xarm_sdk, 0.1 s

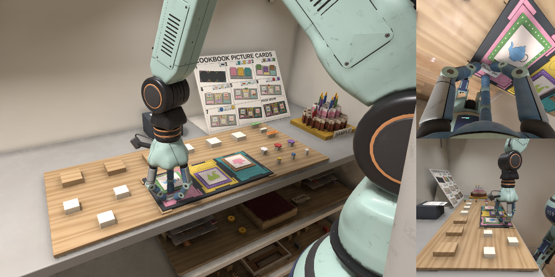R 394 46 39, 0 0 -100, -17 -98 0, 21, tips 0 -18 147, 16 9 146, -16 9 147. Base. Camera -57 387 460, 62 -65 -44, -71 -70 2
arm.set_servo_cartesian([394.0, 46.5, 38.6, 179.9, 0.0, -10.0])
arm.set_gripper_position(123)
arm.move_thumb(0.0, -18.5, 146.8)
arm.move_index(15.8, 9.1, 146.4)
arm.move_middle(-15.8, 9.1, 146.8)
base.move(0.0, 0.0, 0.0)

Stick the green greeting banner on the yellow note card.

arm.set_servo_cartesian([394.0, 46.4, 54.6, 179.9, 0.0, -10.0])
arm.set_gripper_position(137)
arm.move_thumb(0.0, -20.2, 147.4)
arm.move_index(16.2, 9.3, 146.8)
arm.move_middle(-15.8, 9.2, 146.8)
base.move(0.0, 0.2, 0.0)
